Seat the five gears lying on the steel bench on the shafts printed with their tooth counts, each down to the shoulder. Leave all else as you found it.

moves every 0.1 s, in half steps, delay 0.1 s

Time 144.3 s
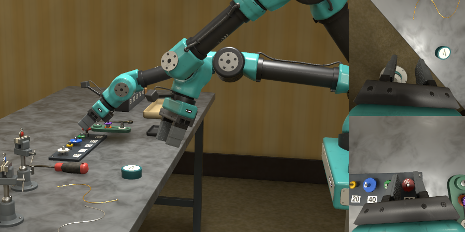C512 R421617747428569504505500600031 L497594616468593483453500588044

hold
hold
R500506500
R500510500500500500500
R500512498
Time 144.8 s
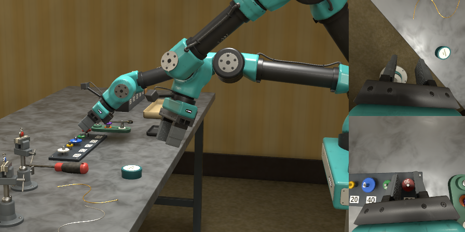C512 R421618747428570504505500600031 L497594616468593483453500588044

R500508498
R500508498
hold
R500504500
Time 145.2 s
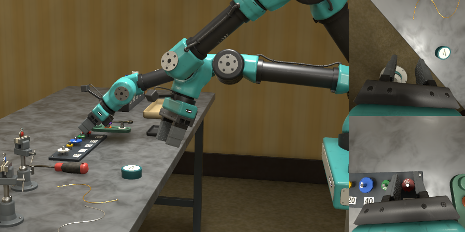C512 R421619747428569504505500600031 L497594616468593483453500588044

hold
hold
R500504498500500500510
R500502498500500500508
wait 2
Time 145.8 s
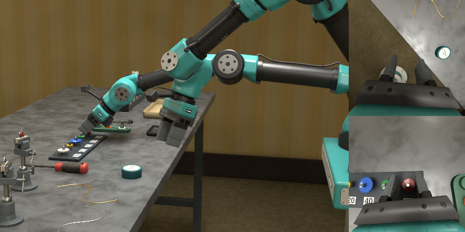C512 R421620746428569504505500600039 L497594616468593483453500588044

hold
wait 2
R500484500
R504468500500500498500
R522456498499504492500
